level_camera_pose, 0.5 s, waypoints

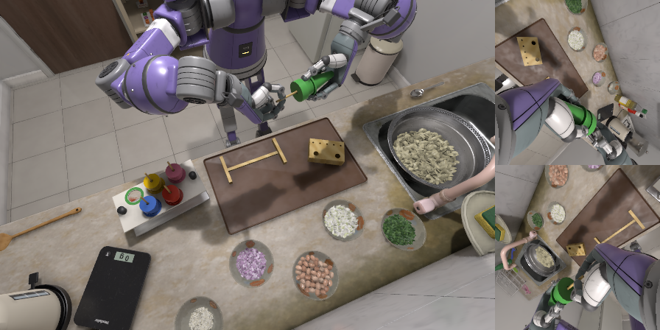R 80 459 397, 87 8 48, 1 98 -19, 0, tips 18 38 106, 19 53 108, 6 45 63, -10 43 56. L 133 455 425, -88 11 -47, -25 -94 24, 32, tips 16 -23 124, 23 -70 125, 6 -69 125, -10 -43 56. Base. Camera 855, -2 90 44, 100 2 0
R520615349587508548501598481000t500500500i500500500m500500500r500500500 L533614356412511453475406524032t500500500i500500500m500500500r500500500 B500500500

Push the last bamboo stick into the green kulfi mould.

R521615350587508549501598481093t498452518i502549518m500554563r500498508 L532614356412511453475406525017t502460484i498523492m500519492r500501501
